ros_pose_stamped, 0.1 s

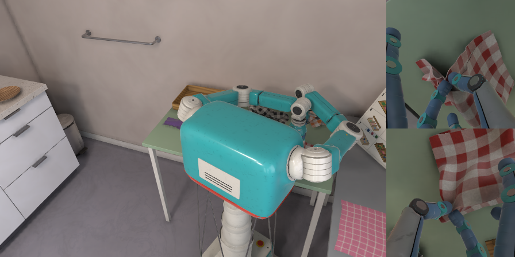R 494 -45 110, 0 -1 -100, -66 75 -1, 0, tips 0 -7 120, 76 0 122, 0 6 118, -75 0 122. L 369 -82 112, -1 -1 -100, -53 85 0, 0, tips 0 5 123, 78 0 121, 0 -6 123, -81 0 120. Base. Camera -696 -468 1095, 55 55 -62, 65 -75 -9
right_pose: {position: {x: 0.4944, y: -0.0447, z: 0.1104}, orientation: {x: 0.351, y: -0.937, z: 0.006, w: 0.001}}
right_gripper: {position: 0.0000}
right_thumb: {thumb_x: 0.0000, thumb_y: -0.0068, thumb_z: 0.1200}
right_index: {index_x: 0.0759, index_y: 0.0000, index_z: 0.1216}
right_middle: {middle_x: 0.0000, middle_y: 0.0055, middle_z: 0.1183}
right_ring: {ring_x: -0.0754, ring_y: 0.0000, ring_z: 0.1217}
left_pose: {position: {x: 0.3688, y: -0.0823, z: 0.1117}, orientation: {x: 0.276, y: -0.961, z: 0.002, w: 0.005}}
left_gripper: {position: 0.0000}
left_thumb: {thumb_x: 0.0000, thumb_y: 0.0052, thumb_z: 0.1231}
left_index: {index_x: 0.0784, index_y: 0.0000, index_z: 0.1210}
left_middle: {middle_x: 0.0000, middle_y: -0.0063, middle_z: 0.1227}
left_ring: {ring_x: -0.0805, ring_y: 0.0000, ring_z: 0.1203}
base: {forward: 0.0000, left: 0.0000, turn_left: 0.000}

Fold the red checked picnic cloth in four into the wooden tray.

right_pose: {position: {x: 0.4954, y: -0.0447, z: 0.1329}, orientation: {x: 0.342, y: -0.940, z: 0.006, w: 0.002}}
right_thumb: {thumb_x: 0.0000, thumb_y: 0.0176, thumb_z: 0.0993}
right_index: {index_x: 0.0761, index_y: 0.0000, index_z: 0.1215}
right_middle: {middle_x: 0.0000, middle_y: -0.0265, middle_z: 0.0869}
right_ring: {ring_x: -0.0755, ring_y: 0.0000, ring_z: 0.1216}
left_pose: {position: {x: 0.3690, y: -0.0812, z: 0.1343}, orientation: {x: 0.272, y: -0.962, z: 0.002, w: 0.006}}
left_gripper: {position: 0.0004}
left_thumb: {thumb_x: 0.0000, thumb_y: -0.0270, thumb_z: 0.0934}
left_index: {index_x: 0.0786, index_y: 0.0000, index_z: 0.1209}
left_middle: {middle_x: 0.0000, middle_y: 0.0340, middle_z: 0.0773}
left_ring: {ring_x: -0.0844, ring_y: 0.0000, ring_z: 0.1172}
